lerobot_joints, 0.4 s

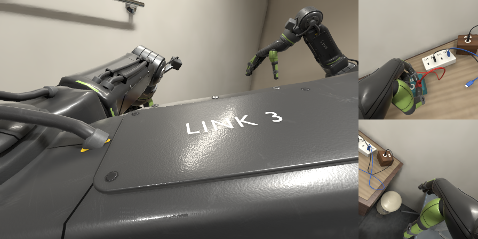R joints 70 67 -32 124 -104 104 -135, 413 -304 314, 0 0 -100, 100 0 0, 96, tips 15 -12 123, 21 106 124, 4 106 125, -13 107 122, -28 104 102. L joints 71 53 -67 109 57 -67 66, 541 182 171, 4 -30 -95, -100 -8 -2, 4, tips 17 -33 106, 19 -60 108, 6 -45 62, -10 -43 56, -22 -42 51. Torso joints 401. Base. Camera 125 431 378, 67 -64 -38, -67 -74 5
{"right_j1.pos": 70.2, "right_j2.pos": 66.6, "right_j3.pos": -31.8, "right_j4.pos": 124.0, "right_j5.pos": -104.4, "right_j6.pos": 103.6, "right_j7.pos": -135.0, "right_grip.pos": 100, "right_thumb_x.pos": 15.0, "right_thumb_y.pos": -12.0, "right_thumb_z.pos": 123.1, "right_index_x.pos": 21.1, "right_index_y.pos": 105.6, "right_index_z.pos": 124.2, "right_middle_x.pos": 4.0, "right_middle_y.pos": 106.3, "right_middle_z.pos": 125.3, "right_ring_x.pos": -12.5, "right_ring_y.pos": 106.7, "right_ring_z.pos": 121.6, "right_little_x.pos": -28.1, "right_little_y.pos": 104.3, "right_little_z.pos": 102.2, "left_j1.pos": 71.2, "left_j2.pos": 53.5, "left_j3.pos": -67.3, "left_j4.pos": 109.0, "left_j5.pos": 57.0, "left_j6.pos": -67.1, "left_j7.pos": 65.6, "left_grip.pos": 5, "left_thumb_x.pos": 17.0, "left_thumb_y.pos": -32.9, "left_thumb_z.pos": 106.2, "left_index_x.pos": 18.9, "left_index_y.pos": -59.6, "left_index_z.pos": 108.2, "left_middle_x.pos": 6.4, "left_middle_y.pos": -45.2, "left_middle_z.pos": 62.2, "left_ring_x.pos": -10.5, "left_ring_y.pos": -43.1, "left_ring_z.pos": 55.5, "left_little_x.pos": -22.0, "left_little_y.pos": -42.2, "left_little_z.pos": 50.9, "t1.pos": 400.8, "forward.pos": 0.0, "left.pos": 0.0, "turn_left.pos": 0.0}

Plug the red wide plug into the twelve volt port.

{"right_j1.pos": 70.2, "right_j2.pos": 66.6, "right_j3.pos": -31.8, "right_j4.pos": 124.0, "right_j5.pos": -104.4, "right_j6.pos": 103.6, "right_j7.pos": -135.0, "right_grip.pos": 100, "right_thumb_x.pos": 14.9, "right_thumb_y.pos": -12.0, "right_thumb_z.pos": 123.1, "right_index_x.pos": 21.1, "right_index_y.pos": 105.6, "right_index_z.pos": 124.3, "right_middle_x.pos": 3.9, "right_middle_y.pos": 106.3, "right_middle_z.pos": 125.3, "right_ring_x.pos": -12.6, "right_ring_y.pos": 106.7, "right_ring_z.pos": 121.6, "right_little_x.pos": -28.2, "right_little_y.pos": 104.3, "right_little_z.pos": 102.2, "left_j1.pos": 65.4, "left_j2.pos": 45.8, "left_j3.pos": -63.6, "left_j4.pos": 92.4, "left_j5.pos": 62.9, "left_j6.pos": -49.1, "left_j7.pos": 60.1, "left_grip.pos": 0, "left_thumb_x.pos": 20.1, "left_thumb_y.pos": -53.6, "left_thumb_z.pos": 92.6, "left_index_x.pos": 23.0, "left_index_y.pos": -38.4, "left_index_z.pos": 93.2, "left_middle_x.pos": 6.5, "left_middle_y.pos": -45.2, "left_middle_z.pos": 62.2, "left_ring_x.pos": -10.7, "left_ring_y.pos": -43.4, "left_ring_z.pos": 55.2, "left_little_x.pos": -21.6, "left_little_y.pos": -42.1, "left_little_z.pos": 51.0, "t1.pos": 400.8, "forward.pos": -0.1, "left.pos": 0.1, "turn_left.pos": 0.0}
